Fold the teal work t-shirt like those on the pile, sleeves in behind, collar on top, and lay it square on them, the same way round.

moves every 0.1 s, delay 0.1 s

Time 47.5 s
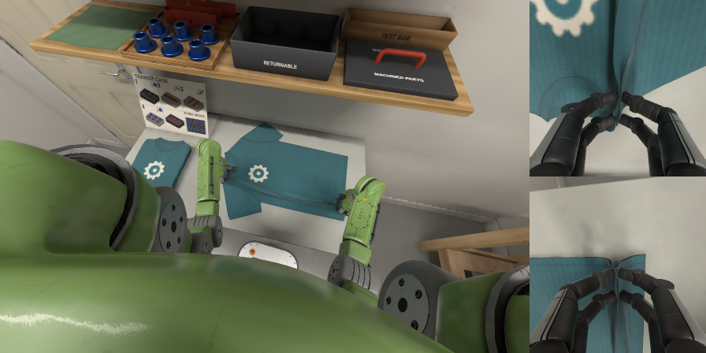C564 R592698309501600506473506404001t518490645i518508644m482508644r482491644e556625237 L449698349502600506473506404002t518510644i518492643m482490644r482509644e455636269

R504485512505500499500 L503485512505501499500
R505485513506500498500 L503485513505500498500
R505485513506500498500 L504485514506500498500
R504485514506500499500 L504485514507500498500
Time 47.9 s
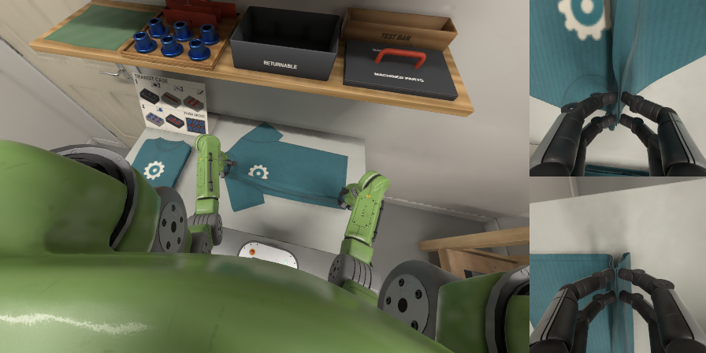C564 R594692315504599514473514405001t518490645i518508644m482508644r482491644e556624238 L450692355504599513473514405002t518510644i518492643m482490644r482509644e455635270

R504485515507500498500 L504485514507500498500t500476486m500535477
R505484515507500498500 L504484515507500498500
R505484515507500498500 L504484515507500498500
R505484515507500498500 L504484515507500498500
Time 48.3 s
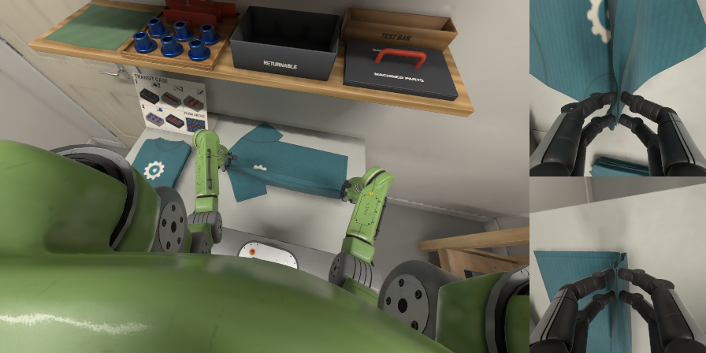C564 R596686321506597522474522406001t518490645i518508644m482508644r482491644e556624239 L452686361507597522473523406002t518510644i518492644m482490644r482509644e455634271

R504484514506500499500 L504483514506500498500t500476486
R504483514506500499500 L504483514506500499500
R504483514506500498500 L504484514506500499500
R504483513506500498500 L504483514506500498500
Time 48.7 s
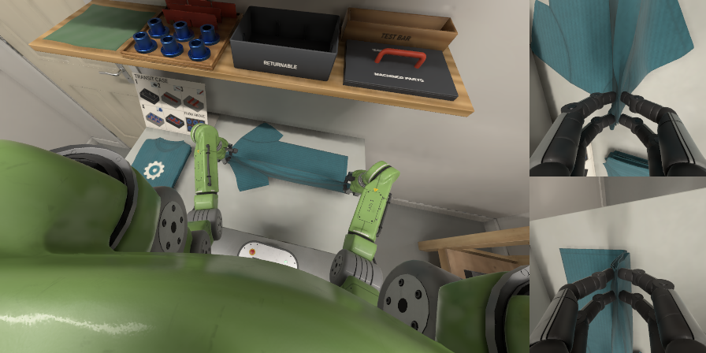C564 R598678329508595532475533409001t518490645i518507643m482508644r482491644e557623241 L454678369509594532474533409002t518510644i518492644m482490645r482509644e455633274

R504483513506500498500 L504483513506500498500
R504484513506500499500 L503483513506500498500t500476486
R504485513506500499500 L503484513506500499500i500534477
R504485512505500498500 L503485512505500499500
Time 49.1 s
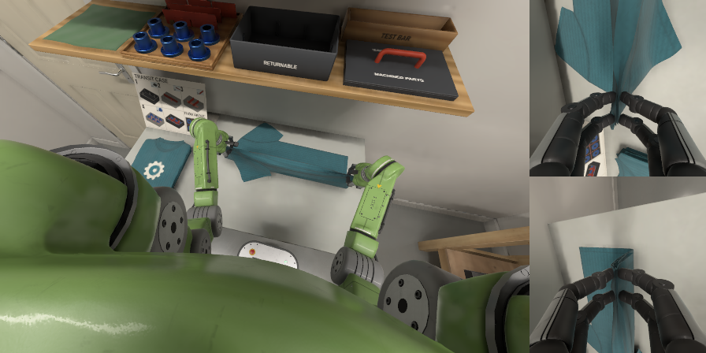C564 R600672335510592539475540412001t518490645i518507643m482508644r482491644e558623242 L456672375511592538475540412002t518509644i518492644m482489645r482508644e455633276

R503485512505500498500 L504485512505500498500
R503485511505500499500 L504485511505500498500m500536476
R503486510505500499500 L503486510505500499500i500535477
R503487510505500499500 L503487510505500499500
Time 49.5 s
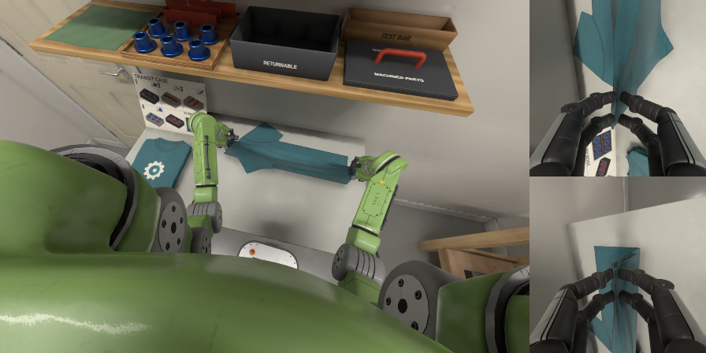C564 R601665341512588546476547415001t518490645i518507643m482508644r482491645e559622244 L457665381513588546476548415002t518509644i518491644m482489645r482508644e455632278

R503488509505500499500 L503487510505500499500
R503488509504500499500 L502488509504500499500t500476486
R503489508504500499500 L502488508504500499500
R502489507504500499500 L502489507504500499500
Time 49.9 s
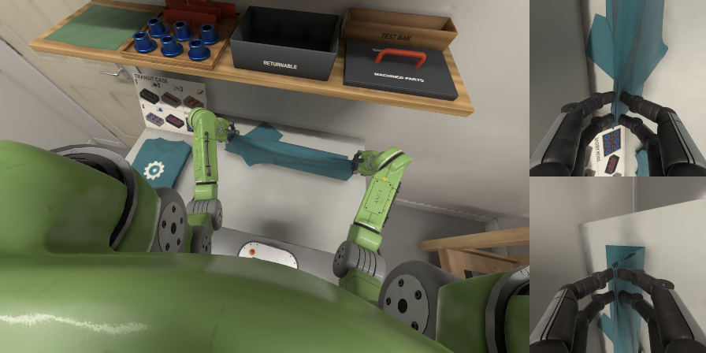C564 R603661345513585550477552418001t518490645i518507643m482508644r482491645e560622246 L459661385514585551477553418002t518509644i518491644m482489645r482508644e455631280

R502490506503501499500 L502491506503500499500
R502491506503501499500 L501492505503500499500
R502493505503500499500 L501492505
R501494504 L501493504502500499500
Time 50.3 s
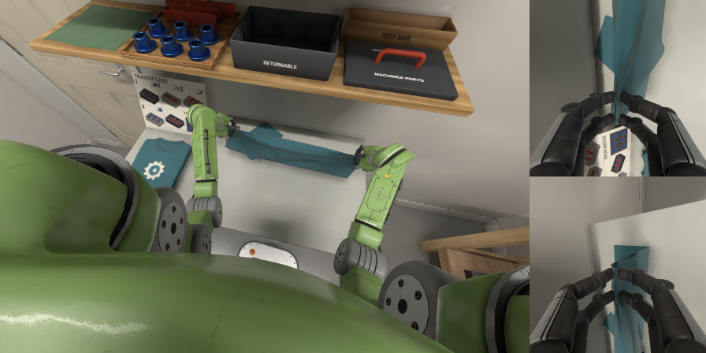C564 R604657349515583554477556421001t518490645i518507643m482508644r482491645e560622247 L460657389516582554478557421002t518509644i518491645m482489645r482508644e455631282

L501495502i500536476r500467478
R500498500501500500500 L500498500501500500500
hold
hold
